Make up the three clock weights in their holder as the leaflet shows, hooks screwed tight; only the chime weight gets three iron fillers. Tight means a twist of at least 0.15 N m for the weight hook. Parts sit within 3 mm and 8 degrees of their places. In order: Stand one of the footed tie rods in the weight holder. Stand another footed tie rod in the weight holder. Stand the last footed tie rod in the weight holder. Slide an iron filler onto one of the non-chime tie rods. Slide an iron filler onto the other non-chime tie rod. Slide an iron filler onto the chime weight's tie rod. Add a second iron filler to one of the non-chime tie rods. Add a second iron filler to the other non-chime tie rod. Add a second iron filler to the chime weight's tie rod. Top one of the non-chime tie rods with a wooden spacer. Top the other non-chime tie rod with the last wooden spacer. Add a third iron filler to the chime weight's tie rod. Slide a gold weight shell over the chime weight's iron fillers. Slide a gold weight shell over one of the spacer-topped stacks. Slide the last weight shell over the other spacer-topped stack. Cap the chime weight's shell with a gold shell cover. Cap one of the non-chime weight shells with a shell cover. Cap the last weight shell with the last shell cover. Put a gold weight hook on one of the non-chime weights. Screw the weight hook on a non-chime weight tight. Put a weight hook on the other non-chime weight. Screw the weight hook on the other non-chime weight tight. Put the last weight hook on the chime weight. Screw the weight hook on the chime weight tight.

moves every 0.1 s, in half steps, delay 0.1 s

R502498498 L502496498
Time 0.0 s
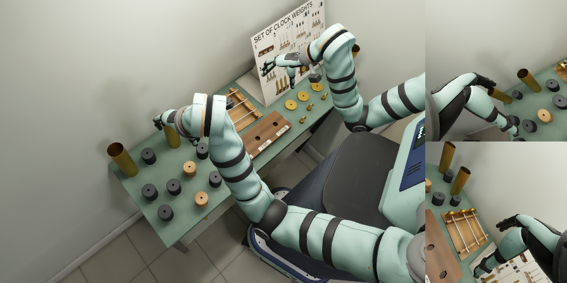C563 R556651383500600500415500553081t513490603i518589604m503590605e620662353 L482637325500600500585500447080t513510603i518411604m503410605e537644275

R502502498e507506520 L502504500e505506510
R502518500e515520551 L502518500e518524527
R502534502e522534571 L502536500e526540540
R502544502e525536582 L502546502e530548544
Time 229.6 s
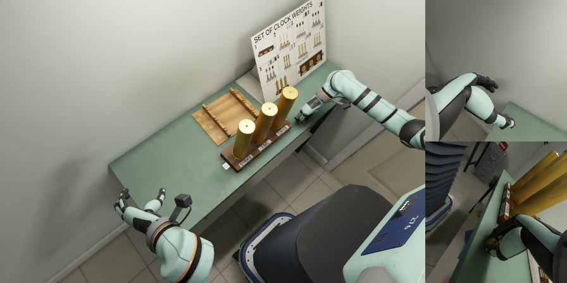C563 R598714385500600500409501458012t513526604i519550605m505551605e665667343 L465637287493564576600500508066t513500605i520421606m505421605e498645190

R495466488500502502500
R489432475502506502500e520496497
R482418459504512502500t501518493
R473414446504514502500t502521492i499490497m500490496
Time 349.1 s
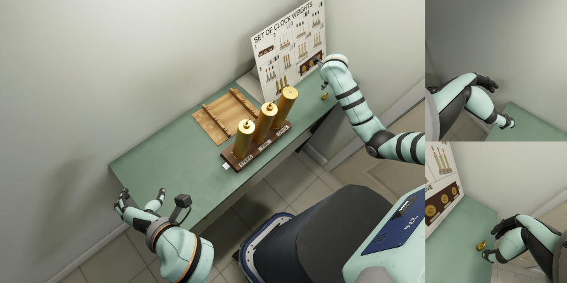C563 R622694413495599514594500533034t513516605i520562606m505563605e640674337 L465637287493564576600500508066t513500605i520421606m505421605e498645190

R519524511484532495500
R514520509484530497500
R508514504488524497500
R504506500494512500500
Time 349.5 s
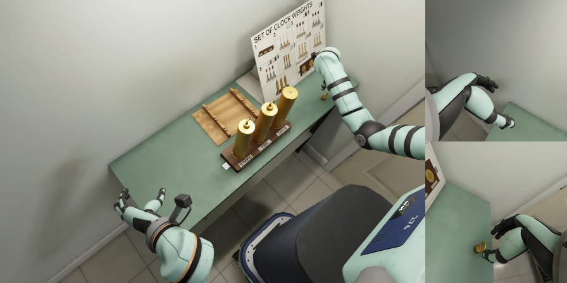C563 R626700415500600501600500508034t513516605i520562606m505563605e628667343 L465637287493564576600500508066t513500605i520421606m505421605e498645190

R502498498498504500500
hold
hold
R502520498
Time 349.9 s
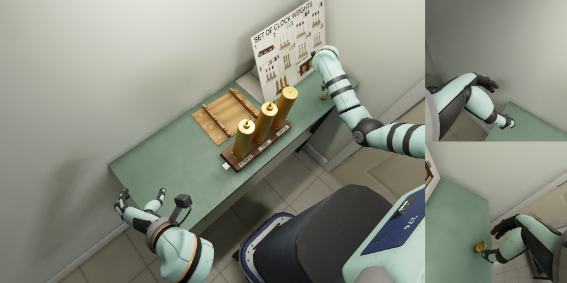C563 R626700415500600500600500507034t513516605i520562606m505563605e627667344 L465637287493564576600500508066t513500605i520421606m505421605e498645190

R502540498
R502546498
R502544498t500503500i500496500m500497500
R502536498t500509500i500491500m500491500
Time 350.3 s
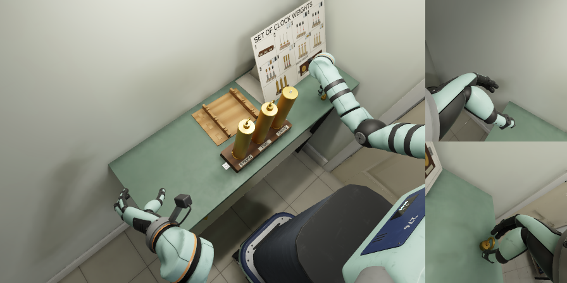C563 R626710415500600500600500507033t513516605i520561606m505562605e630668344 L465637287493564576600500508066t513500605i520421606m505421605e498645190

R502526498t500512500i500487500m500488500
R502512498t500511500i500493500m500489500
Rt500504500i500494500m500494500
Rt500504499i499496499m500498499
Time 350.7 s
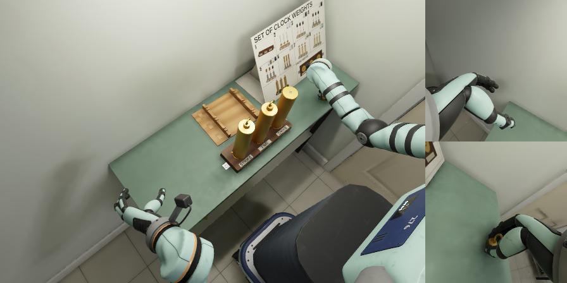C563 R626714415500600500600500507014t513525605i521551606m505552606e631668344 L465637287493564576600500508066t513500605i520421606m505421605e498645190

Rt501514495i498491497m499494496
Rt502519492i498490496m499492495
Rt502519493m500492496
Rt502520493i498489496m500490496
Rm500489496
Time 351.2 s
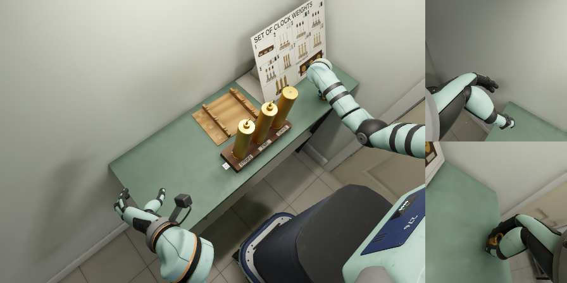C563 R626714415500600500600500507011t513527604i520550606m505551605e631668344 L465637287493564576600500508066t513500605i520421606m505421605e498645190

hold
Rt502520492i497488496m499488495
R500494500500498500500t502521492
R500480500500488500500t502522491i497488495m500488494
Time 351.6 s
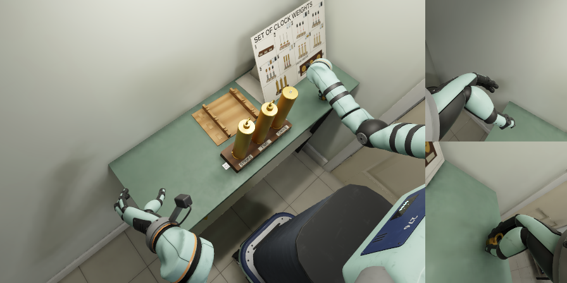C563 R626714415500600500600500507011t513527604i521549606m505551606e631668344 L465637287493564576600500508066t513500605i520421606m505421605e498645190

R500466498500476500500
R498462494500468500500t502523491i498487495
R496462494502464500500t502525489i498486494m499487493
R496466496502462500500
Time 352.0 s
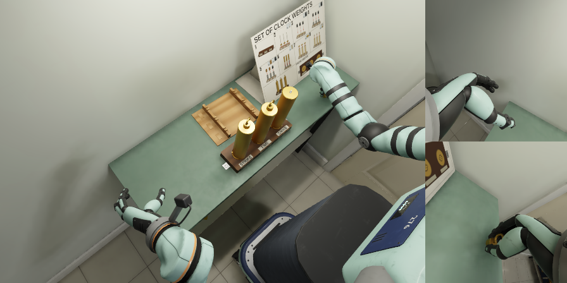C563 R625708414500600500597500523011t513527604i520549606m506551606e634670341 L465637287493564576600500508066t513500605i520421606m505421605e498645190

R494470496500462500500t502526489i496487495
R494472494500462500500t503525489
R494472494502464500500
R492474494502464500500
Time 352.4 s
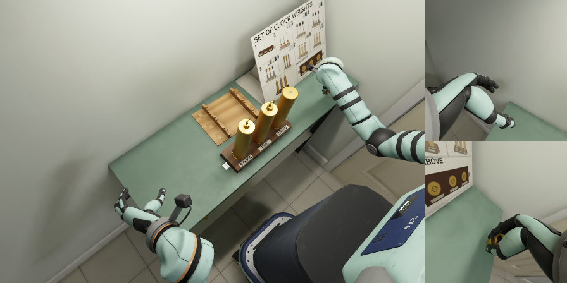C563 R624701413500600502584499554010t513528604i520549606m504551605e643674337 L465637287493564576600500508066t513500605i520421606m505421605e498645190

R492474494500464500500
R492476492500464500500e544498503
R492476492502462500500e548494505
R492478494502462500500
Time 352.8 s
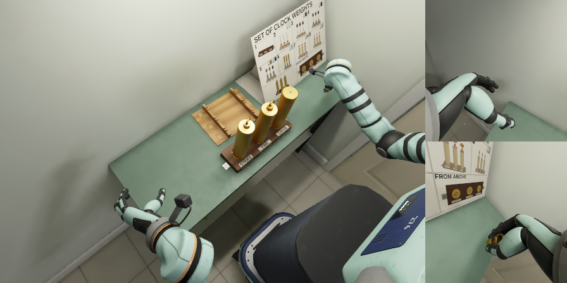C563 R621696412500600503566498575010t513528604i520549606m504551605e653674337 L465637287493564576600500508066t513500605i520421606m505421605e498645190

R492478492500464500500
R490476491500464500500
R488476491502462500500
R488476491502462500500
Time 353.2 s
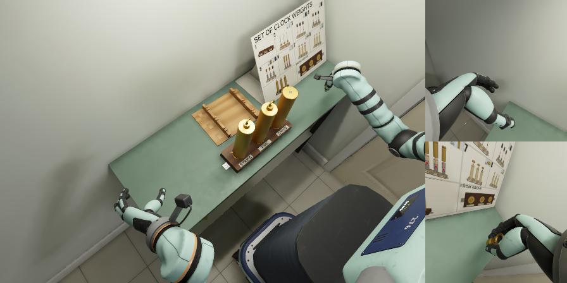C563 R619692410500600504545497589010t513528604i520549606m504551605e659672337 L465637287493564576600500508066t513500605i520421606m505421605e498645190

R490476491502464500500t502524490i497486494m501486493e543482512
R491476489502464500500e543478512
R489476489500462500500
R487474489500462500500
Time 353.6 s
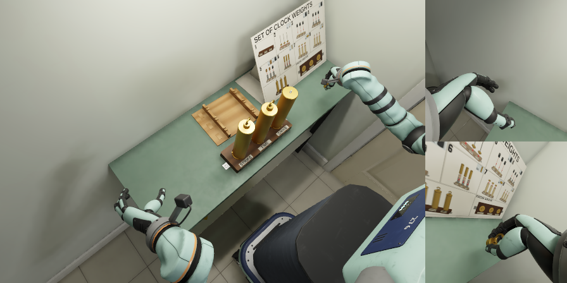C563 R616686408500600505513495599010t513527604i520549606m506551606e670667340 L465637287493564576600500508066t513500605i520421606m505421605e498645190

R487476489500464500500
R487474489502464500500
R487472489502462500500
R485472487500462500500
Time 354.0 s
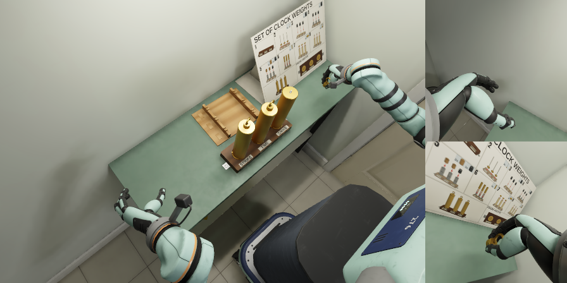C563 R613682406499600506488494599010t512527604i520549605m506551606e675664341 L465637287493564576600500508066t513500605i520421606m505421605e498645190

R483472485500464500500
R483472485500464500500
R483472487500464500500
R483470487500462500500
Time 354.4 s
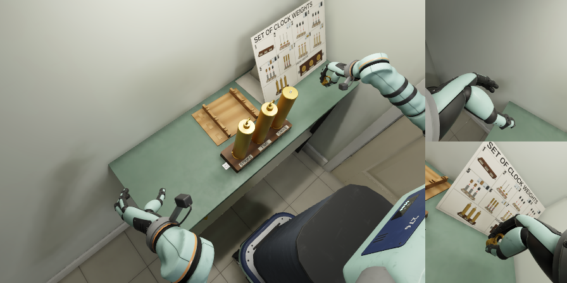C563 R608676403498600506457494590010t512527604i520549605m506551606e681658345 L465637287493564576600500508066t513500605i520421606m505421605e498645190

R485472487502464500500
R490482491500480500500
R498492496500494500500
hold
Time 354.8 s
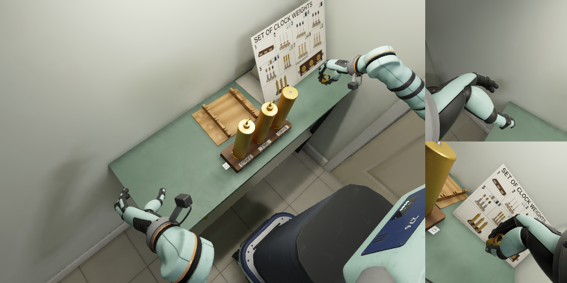C563 R605671401498600506439494579010t512527604i520549605m506551606e682655347 L465637287493564576600500508066t513500605i520421606m505421605e498645190

hold
R492486492500484500500
R483476487500468498500
R481472485500464498500
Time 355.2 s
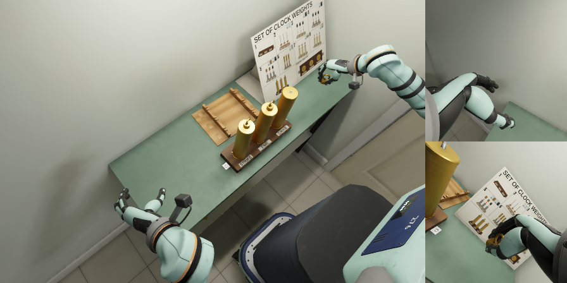C563 R605670400497600507435493576010t512527604i520549605m506551606e682654348 L465637287493564576600500508066t513500605i520421606m505421605e498645190

R483472485500464500500
R483474485500462500500t504525489i498487495
R481476485498462500500
R483476485498462498500e487488519
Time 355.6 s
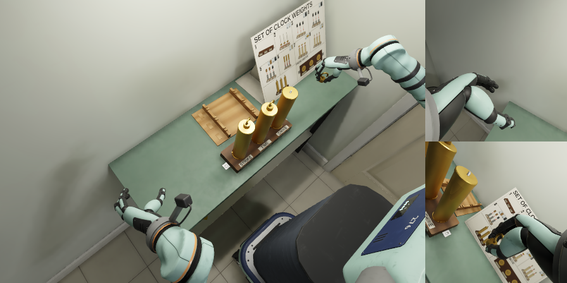C563 R599665397497600506414494551010t513527604i521548605m506551606e682648353 L465637287493564576600500508066t513500605i520421606m505421605e498645190

R483476485500462498500
R483478485500464500500
R483480485498464500500
R485482485498462500500
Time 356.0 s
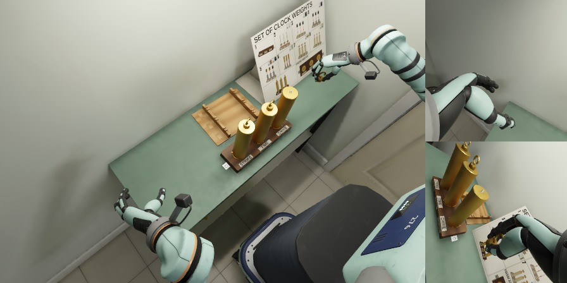C563 R595660394496600505403495524010t513527604i522548605m507551606e679645358 L465637287493564576600500508066t513500605i520421606m505421605e498645190

R485482485500462500500
R485482487500464500500
R485482487498464500500
R485484485498464498500e469492518
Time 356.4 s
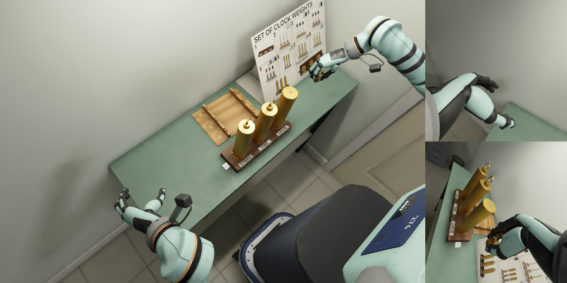C563 R592657391496600503400496499010t513527604i522548605m507551606e676643361 L465637287493564576600500508066t513500605i520421606m505421605e498645190

R485486485500462498500
R485486487500462500500
R485486485498464500500t504525489m498485492
R483486485498464500500
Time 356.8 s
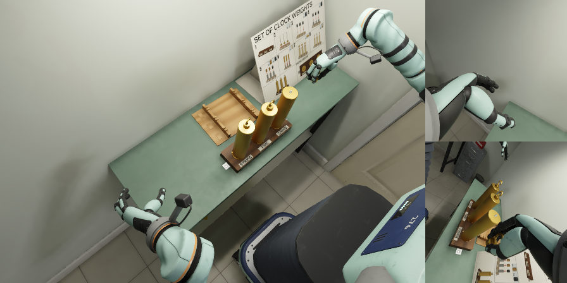C563 R588654388496600501406497467010t513527604i522548605m507551606e668640366 L465637287493564576600500508066t513500605i520421606m505421605e498645190

R483486485498464500500
R481488485498464500500
R481488485500462500500
R481488483500462500500
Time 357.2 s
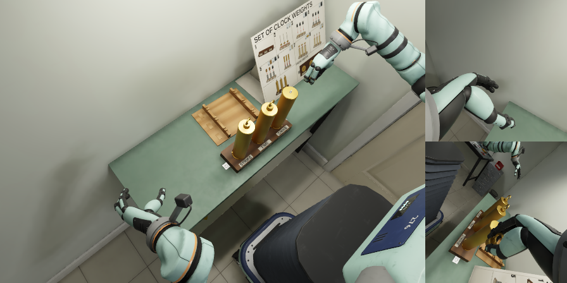C563 R583652385496600499419496441010t514527604i522548605m508551606e660636370 L465637287493564576600500508066t513500605i520421606m505421605e498645190

R479490483498464500500
R475492483498464500500
R473492478500462500500e447490509
R469494478500464500500e444492507
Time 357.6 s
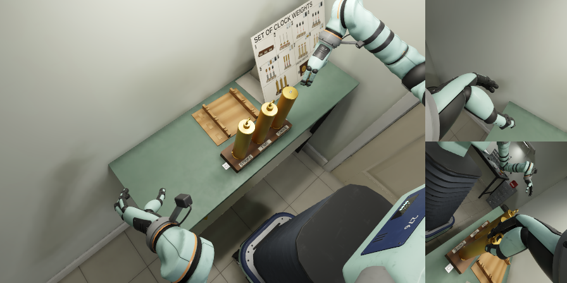C563 R579651381497600497437496423010t514527604i522548605m508551606e653633372 L465637287493564576600500508066t513500605i520421606m505421605e498645190

R465496476500464500500
R462500472500466500500
R461500474500472500500
R477498483500486500500
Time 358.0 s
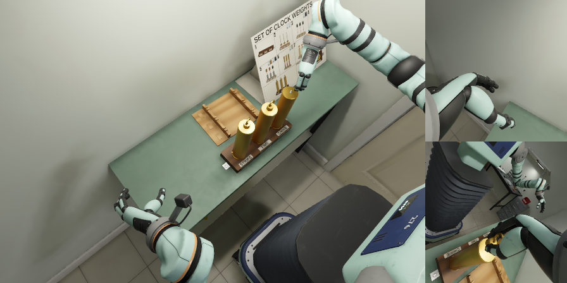C563 R569651376499600496463495407010t514527604i522548605m508551606e638630373 L465637287493564576600500508066t513500605i520421606m505421605e498645190

R494498494500496500500
Rt505525489
hold
hold
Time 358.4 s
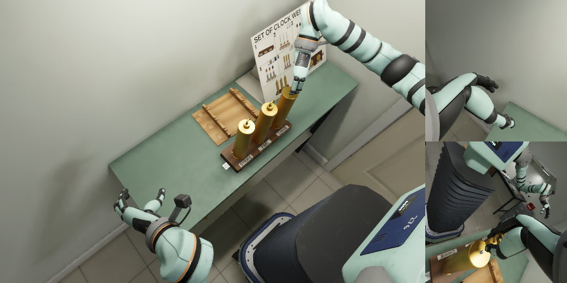C563 R567651374499600496467496406010t514527604i522548606m508551606e636630373 L465637287493564576600500508066t513500605i520421606m505421605e498645190

R504498508
R505500516
R505504514
R504508508
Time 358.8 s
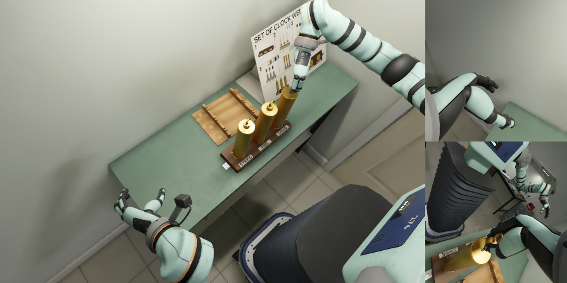C563 R568652376499600496467495406010t516527604i522548606m508551605e636630373 L465637287493564576600500508066t513500605i520421606m505421605e498645190

R504510504
R502510500
R502510498
R504508498t501525489m497485492
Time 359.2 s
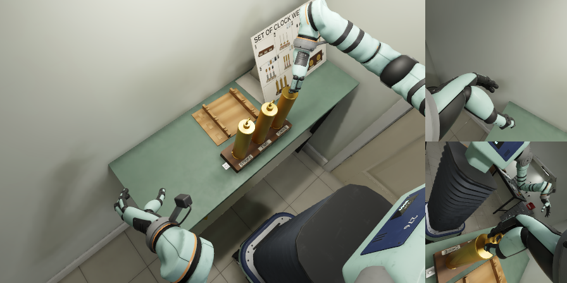C563 R568655378499600495467495406010t516527604i522548606m508551605e636631373 L465637287493564576600500508066t513500605i520421606m505421605e498645190

R504506500
hold
hold
hold
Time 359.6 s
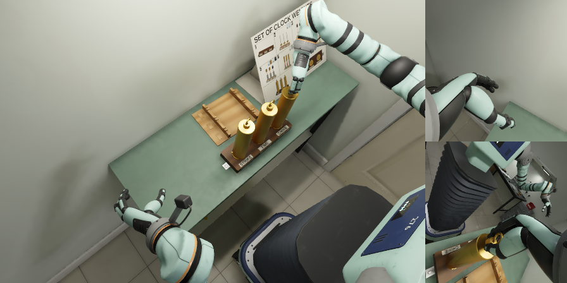C563 R568655378499600496467495406010t516527604i522548606m507550605e636631373 L465637287493564577600500508066t513500605i520421606m505421605e498645190

R501486488
R497470476
R499474482
hold
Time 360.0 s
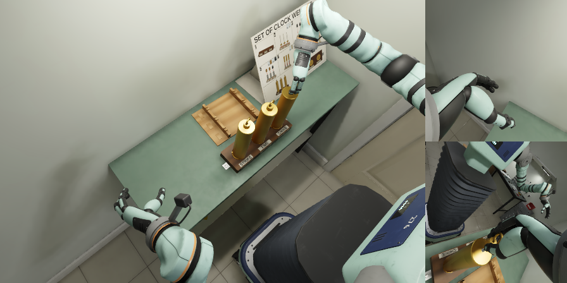C563 R567651375499600496467496406010t516527604i522548606m507551605e637630373 L465637287493564576600500508066t513500605i520421606m505421605e498645190

hold
hold
R502500508498500500500
R501502514496500498500
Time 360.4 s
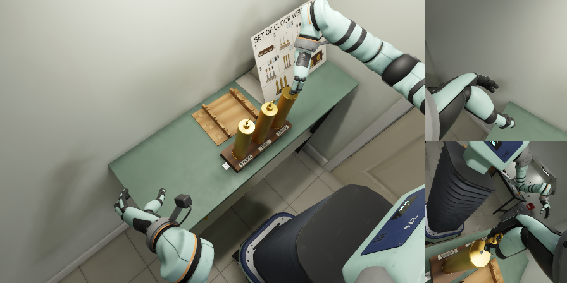C563 R567651375499600495467495406010t516527604i522548606m507551605e636630373 L465637287493564576600500508066t513500605i520421606m505421605e498645190

R501504514494500496500
R501508510496500496500t500525489
R502510504498500498500
R504510500
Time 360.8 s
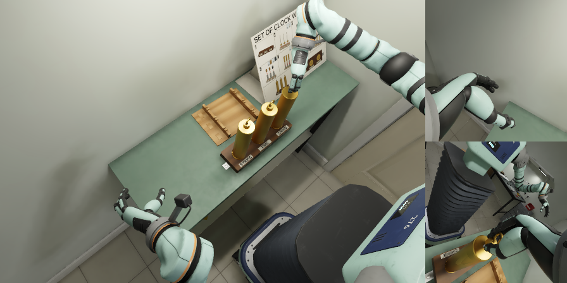C563 R567654378502600492467493406010t515527604i522548606m507551605e634629373 L465637287493564576600500508066t513500605i520421606m505421605e498645190

R504510498
R502510498
hold
hold
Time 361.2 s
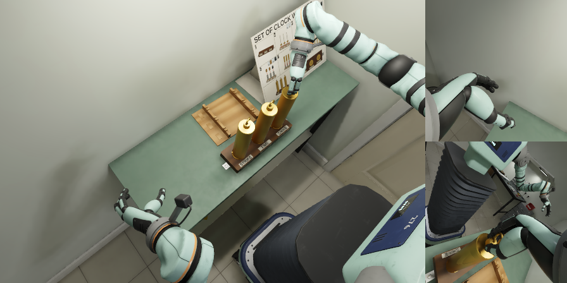C563 R568656377502600492467493406010t515527604i522548606m507551605e635630373 L465637287493564576600500508066t513500605i520421606m505421605e498645190

hold
R502498498504508500500
R502498498510516501500t501524490i496489495m497486493e510520495
R502498498512518503500
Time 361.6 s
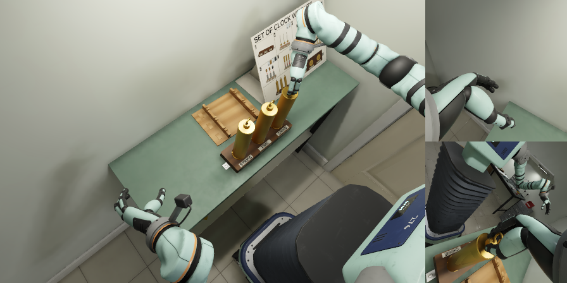C563 R568656377501600496461496408010t514527604i522548605m506551605e636632372 L465637287493564576600500508066t513500605i520421606m505421605e498645190

R502498498510524503500
R500498498506556500500
R500498498502588500500t502523490m502489494
R502498500500602500500e559538481
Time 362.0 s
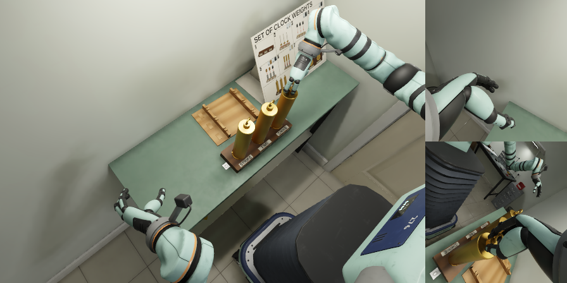C563 R568656377500600500434501425009t514527604i521548605m503549605e641636371 L465637287493564576600500508066t513500605i520421606m505421605e498645190

R502498500500604500500
R502498498500604502500e547522483
R502498498500604502500t501523491
R500498498500604500500e516500497
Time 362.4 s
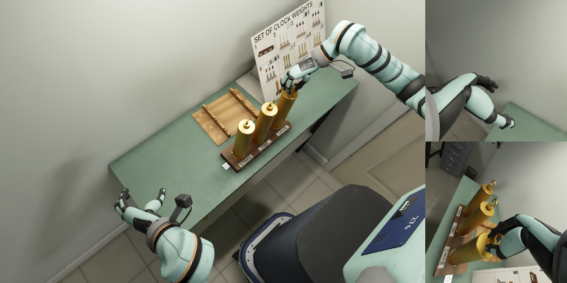C563 R568656378500600500400500506010t514527604i522549605m506550605e656643367 L465637287493564576600500508066t513500605i520421606m505421605e498645190

R500498498500604500500
R500498500500606500500e475488511
R502498500498606500500
R502498498498604500500
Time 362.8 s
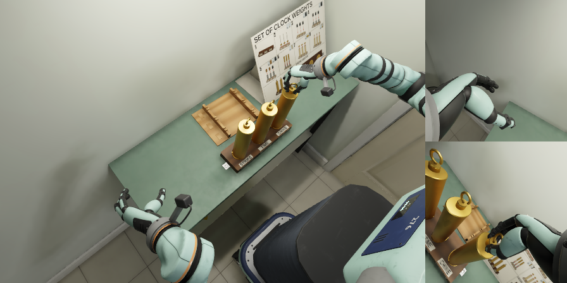C563 R568656377500600500429500570010t513527604i522548605m506550605e654641368 L465637287493564576600500508066t513500605i520421606m505421605e498645190

R500498498500598498500t502518494i497491497m499491496
R500498500502560498500t501506498i499497499m500496498e455456519
Rt501499500i500501500m501500500
Rt501499500i500502500m500501500
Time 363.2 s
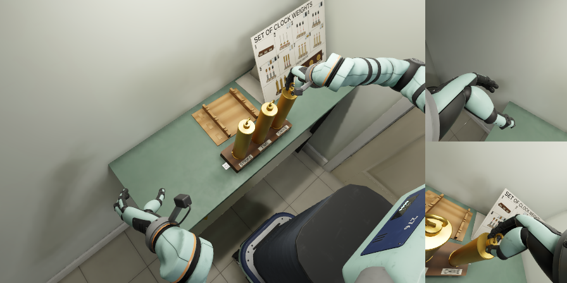C563 R567656377499600501478499597011t512526604i522548605m505551605e643633372 L465637287493564576600500508066t513500605i520421606m505421605e498645190

Rt501499500i500503500m500502500
Rt501498500i500503500m500502500
R502496500t501495500i500507500m500506500
Rt501494500i499509500m500506500
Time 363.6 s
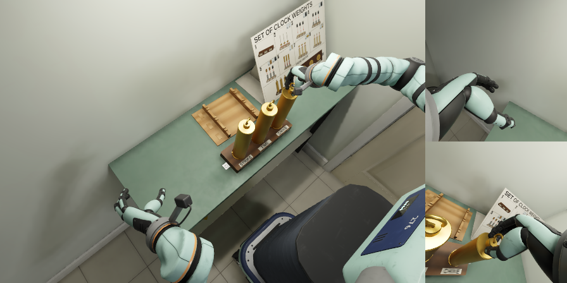C563 R568656378500600500477500597019t513522605i522553605m506554605e643633373 L465637287493564576600500508066t513500605i520421606m505421605e498645190

Rt500496500i499506500
Rt500499500i498503500
hold
R504496496
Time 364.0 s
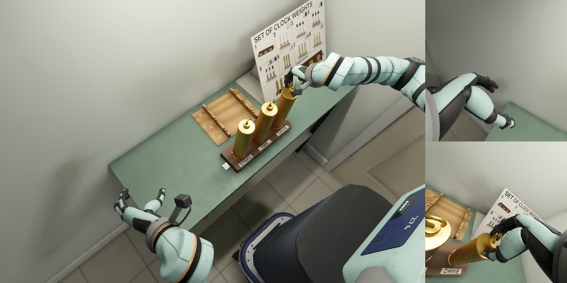C563 R568656378500600500477500597028t513519605i521559605m506559605e643633373 L465637287493564576600500508066t513500605i520421606m505421605e498645190

R504494496500488500500
R502496498500452500500
R502498498498420500500
R504498498500408500500
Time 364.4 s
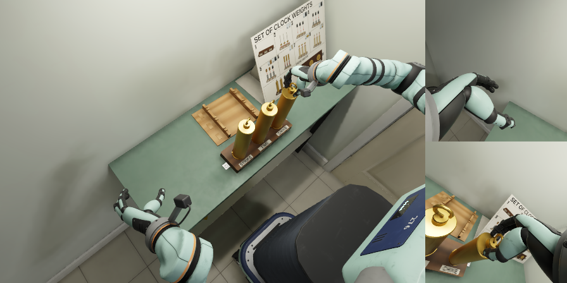C563 R568656377501600499454501589028t513519605i520559605m506559605e646636371 L465637287493564577600500508066t513500605i520421606m505421605e498645190

R504498500502404502500e549526483
R504498500500404502500
R502496500500404502500e517512491
R500496500500404502500
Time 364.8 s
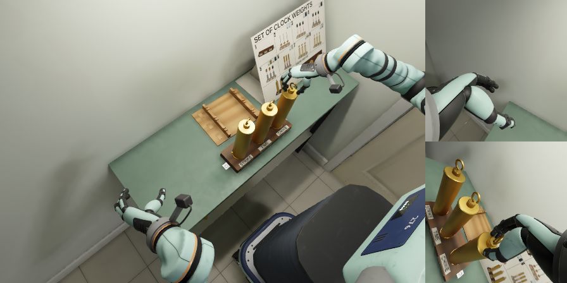C563 R568656377501600500403501526028t513519605i520559605m506559605e657642368 L465637287493564576600500508066t513500605i520421606m505421605e498645190

R502498500498406500500e482500503
R502498500500406500500
R500496498500404500500t500505500i500496500m500496500
R502496498500404500500t500506500i500495500m500495500e443478515
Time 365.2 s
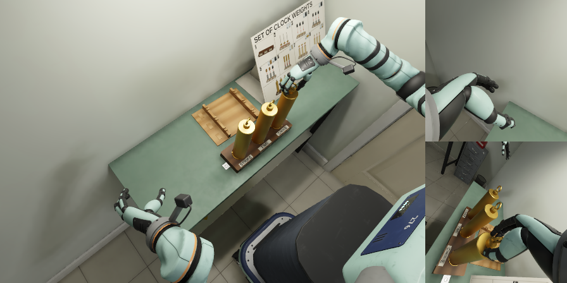C563 R568656377500600500407500463027t513519605i520559605m506559605e653641368 L465637287493564576600500508066t513500605i520421606m505421605e498645190

R502496498500406500500t499506500i500495500m500495500
R500498498500406500500t499505500i500495500m500495500
R500496500500418500500t500502500i500495500m500495500
R502496500502454500500t500500499i500495500m500495500
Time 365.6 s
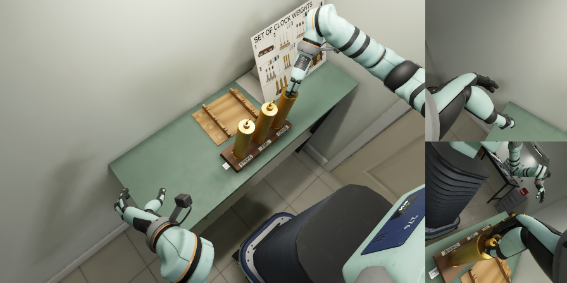C563 R568656377499600499461499408015t513525605i520552606m506552606e638632373 L465637287493564576600500508066t513500605i520421606m505421605e498645190

Rt500504499i500499499m500499499
Rt500513496i499495498m499496497
R504498500500500498500t501523493i498492497m499492496
Rt502525490i498489496m499489495
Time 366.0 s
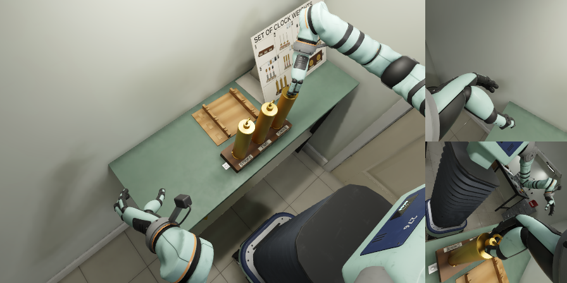C563 R568656377500600500467500406012t513527604i520551605m505551605e637631373 L465637287493564576600500508066t513500605i520421606m505421605e498645190

hold
Rt502522491
Rt501516495i499493498m500491497
R500494496
R500494494t501516494
Rt501517494m500492496
